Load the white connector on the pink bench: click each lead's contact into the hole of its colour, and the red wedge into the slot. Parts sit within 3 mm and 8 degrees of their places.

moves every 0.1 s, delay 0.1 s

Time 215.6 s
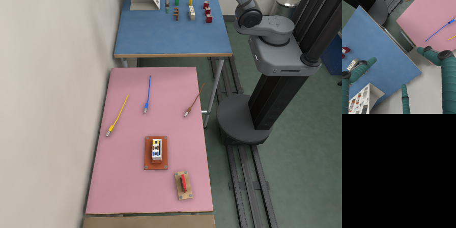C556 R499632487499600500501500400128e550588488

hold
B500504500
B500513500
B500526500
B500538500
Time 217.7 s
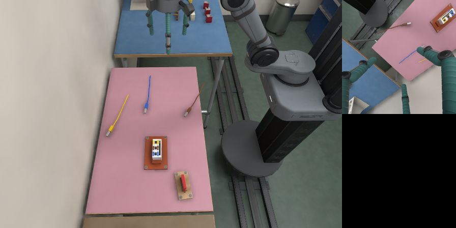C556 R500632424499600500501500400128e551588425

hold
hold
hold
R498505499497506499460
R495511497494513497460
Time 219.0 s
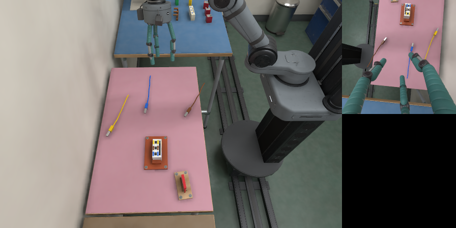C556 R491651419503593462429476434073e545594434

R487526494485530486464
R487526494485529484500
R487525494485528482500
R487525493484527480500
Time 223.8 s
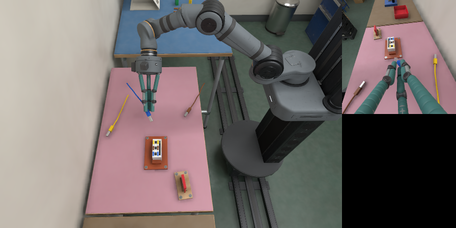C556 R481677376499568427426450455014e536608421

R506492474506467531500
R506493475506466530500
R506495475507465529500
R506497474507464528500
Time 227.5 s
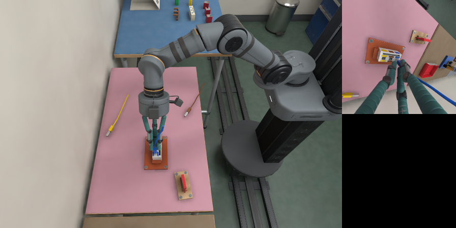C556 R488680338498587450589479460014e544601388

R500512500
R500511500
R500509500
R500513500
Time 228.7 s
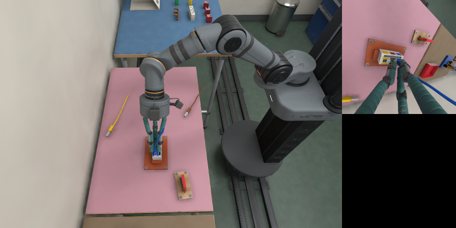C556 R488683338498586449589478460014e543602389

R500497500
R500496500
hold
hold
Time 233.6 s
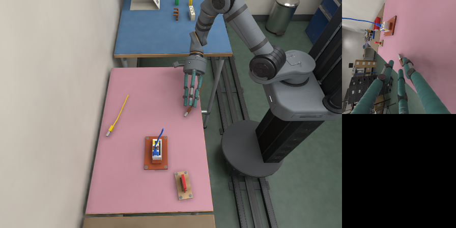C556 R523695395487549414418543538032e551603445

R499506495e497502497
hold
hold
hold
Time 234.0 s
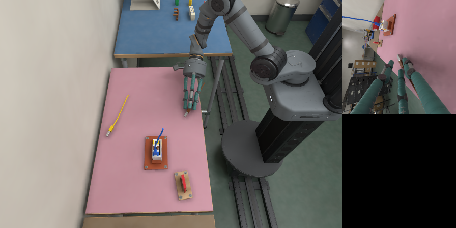C556 R523696393486550414418543538032e549605444

R499504499500500500490
R499505499500500500490
R499506499501500500490
R501506499501499500473
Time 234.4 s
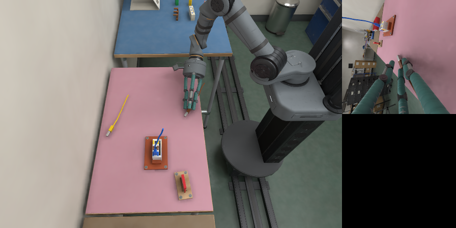C556 R523696394486549414418543538027e549605444

hold
hold
hold
hold
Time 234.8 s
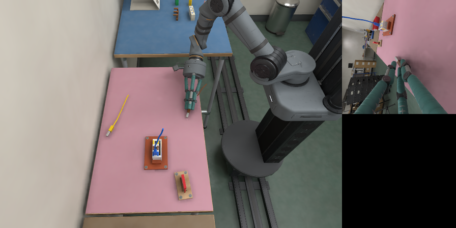C556 R523697394486549414418543538016e549606444

hold
hold
R500493498
R500483498501499500500
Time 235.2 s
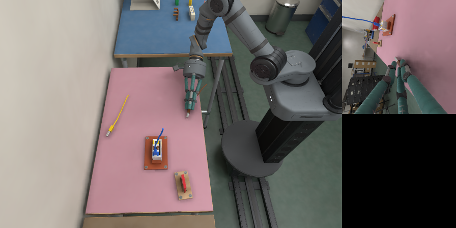C556 R523697394486550414418543538014e549606445

R498477496502495505500
R495477493504490513500
R489481487507481523500
R485484481509475531500
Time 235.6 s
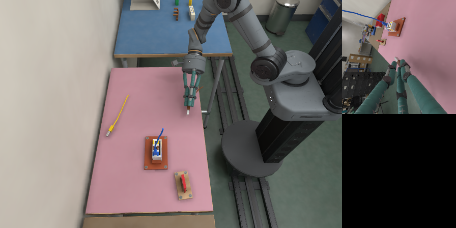C556 R521688391489553416409529531014e552598438

R483486479510472535500
R483486480510472536500
R483486480510472536500
R483487480510472536500
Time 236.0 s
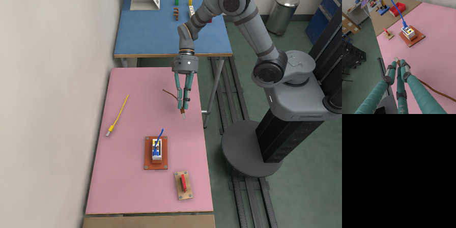C556 R514681382494562422403477489014e554593425

R483488480510470535500
R483489480509469534500
R482491480509468533500
R482493480509468532500
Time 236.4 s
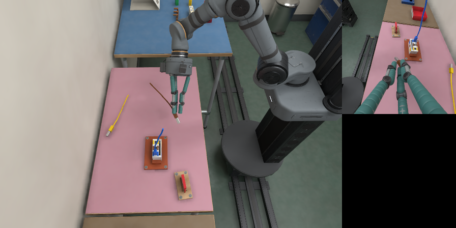C556 R507676373494570429442440445014e556589414

R483494480509467531500
R483495480508466530500
R483497480509465529500
R483499481509464528500
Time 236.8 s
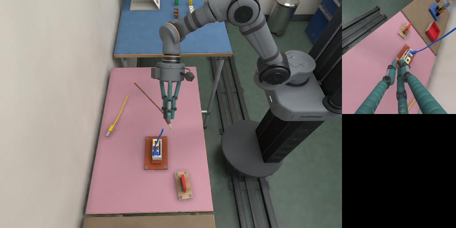C556 R499673364495577437507437422014e555589407

R483500480510463528500
R482500480510464528500
R483499481509465527500
R485500481509467524500
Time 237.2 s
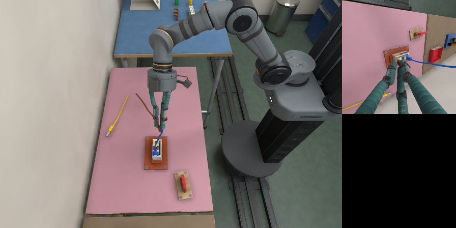C556 R492673357494584446563461433014e552591399

R488501481506477518500
R493503479503487510500
R498504480502494505500
R500504483
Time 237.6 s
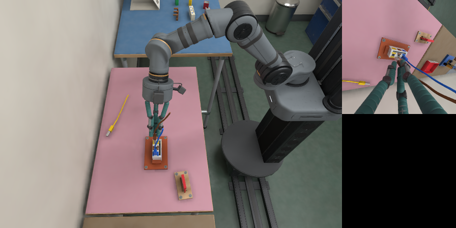C556 R487674348490587451590487459014e550594393

R500502490
R500501497
hold
hold
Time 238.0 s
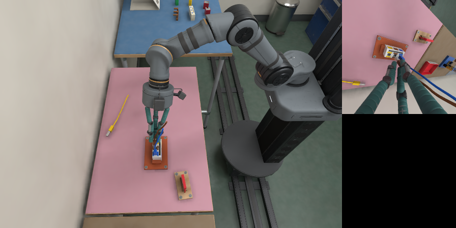C556 R487675343490587452591489460014e550594390

hold
hold
hold
R500502501499499497500
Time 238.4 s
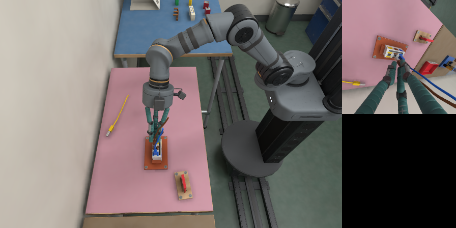C556 R487675343490587452591489460014e550594390

R500504501498498495500
R499505501498498496500
R500505500
R501505500
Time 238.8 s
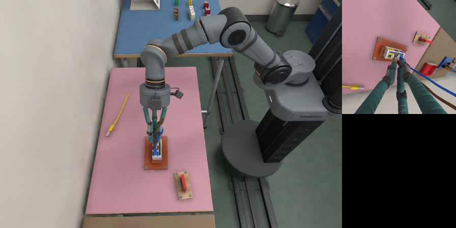C556 R487676344495587450591483463014e546597391

R501506500
R499507500
R499507500
hold
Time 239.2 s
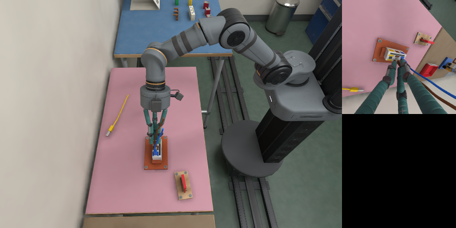C556 R487679344495587450591483463014e546598391

hold
R500500500
hold
hold
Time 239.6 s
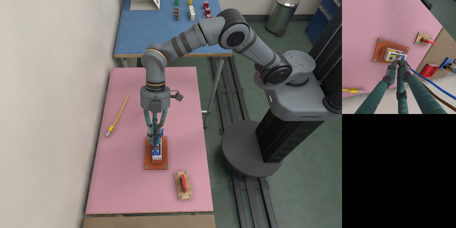C556 R487680344495587450591483463014e546598391

R500504500
R500509500
R500511500
R500511500
R500510499
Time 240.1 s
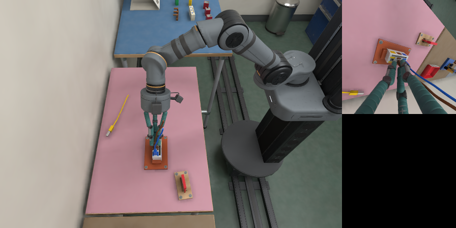C556 R487683344495587450591483463014e545599391

R500512499
R500515499
R499517499
hold
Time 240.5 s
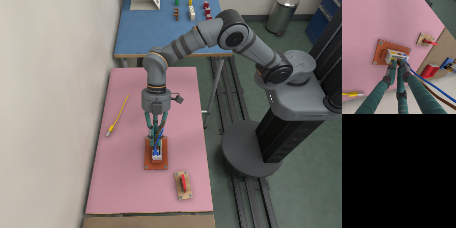C556 R487683344495586449591483463014e544599391

hold
R499518499
R499519499e499507492
R499521499
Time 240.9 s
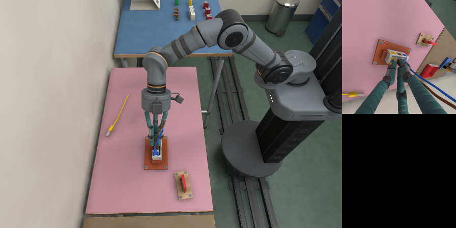C556 R487683344495585448591483463014e544600392

R499522499
hold
hold
R499513499
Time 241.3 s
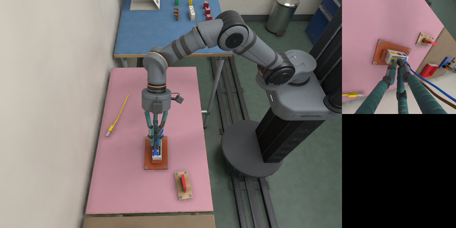C556 R487683344494585447591483463014e544600391

R499505499
R499501499
R500497500
hold
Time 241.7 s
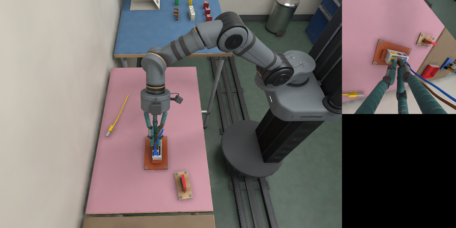C556 R487683343496586450591483462014e545600390

hold
hold
hold
R500497500500500501511
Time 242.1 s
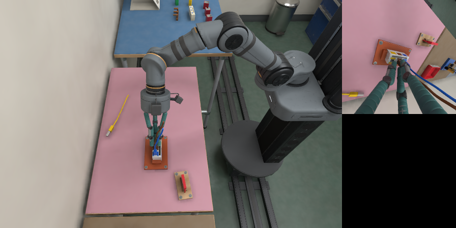C556 R487683343496587450591483462014e545600390

hold
hold
hold
hold
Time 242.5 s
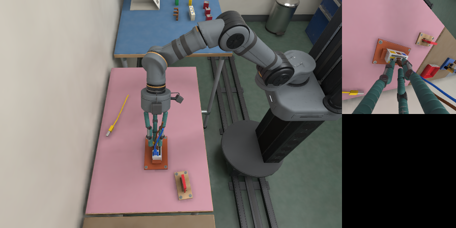C556 R487682343495587450591484462025e545599390

hold
hold
R500494508500500500503
R499488516500501499500
R496485523498506496500
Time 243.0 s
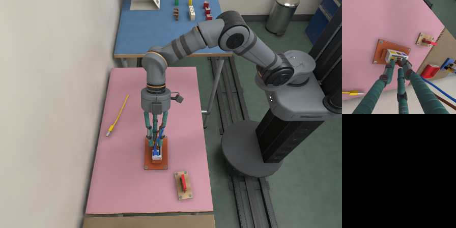C556 R487682344495587450591484462026e546599391

R492486523496514491500
R487494520493526483500
R482500515491535477500
R480503513489539474500
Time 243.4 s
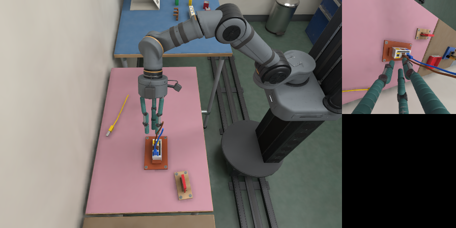C556 R484676354496584446578469445028e544599398

R480503514489540474500
R480502514489540474500
R480502514490540473500
R480503514490539472500
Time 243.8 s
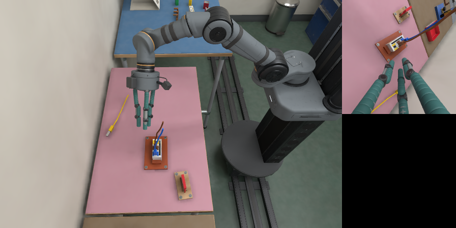C556 R476677360492577436518438424028e538605406

R479503514489538472500
R479502514488537471500
R480502514487536471500
R480503514487535470500
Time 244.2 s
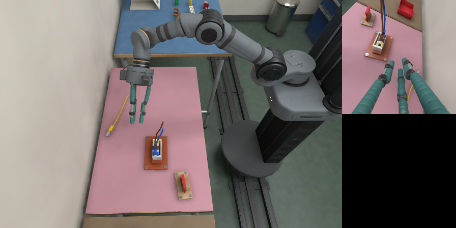C556 R467678366486570430449434445028e533611412

R480503514486534469500
R480502514484533468500
R480502514483532467500
R479502514483531467500
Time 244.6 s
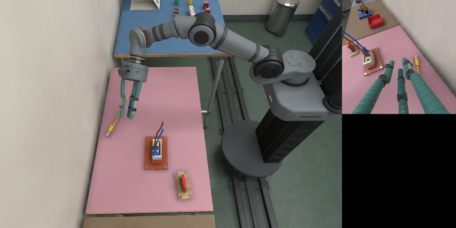C556 R458679372480562424407463494028e529619420

R479503514483531467500
R480503514483532467500
R480504513483530469500
R484511508487523477500
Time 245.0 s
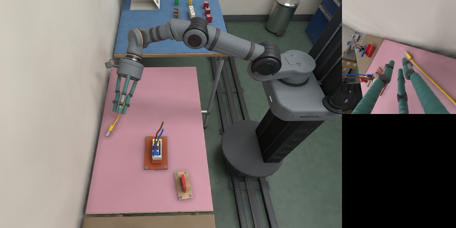C556 R449681378472553420411516542028e526627426

R489519502492515486500
R493521497497507493500
R496519496
R498511498
